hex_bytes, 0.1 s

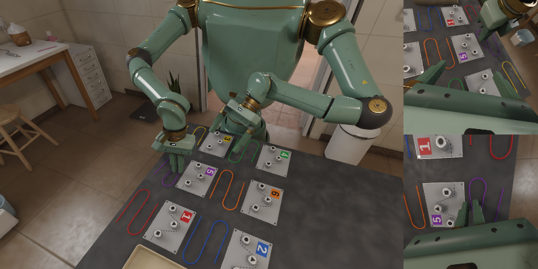R -101 546 440, -4 98 -22, -97 1 23, 11. L 53 486 509, -59 68 -43, -59 0 81, 110. Camera 1374, -3 67 74, 100 4 0

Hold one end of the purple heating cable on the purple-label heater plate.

7E9805812800800800E66800800800800800800000
